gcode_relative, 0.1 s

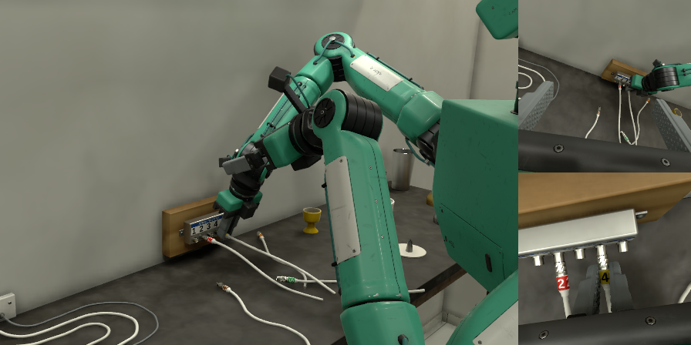R 520 -457 70, 27 -31 -91, -76 -65 0, 11. L 516 -10 379, 44 -81 -39, -76 -57 31, 110. Camera 659 936 605, -15 -95 -26, -99 14 4

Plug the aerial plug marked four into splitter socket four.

T1 G91 G1 X0.0 Y0.0 Z0.0 A0.0 B0.0 C0.0 S36.2
